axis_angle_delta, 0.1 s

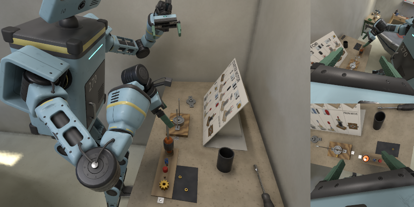R 412 -156 227, 45 11 -89, 24 -97 0, 110. L 415 190 439, 8 -92 -39, -100 -9 0, 110. Base. Camera 455 -745 695, -11 81 -57, 99 8 -9

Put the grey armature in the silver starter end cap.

right position: 0.2 -0.4 -2.7; rotation: -0.28 0.96 -0.09 0.1; gripper: 7.2
left position: 0.0 0.0 0.0
base: 0.0 0.0 0.0
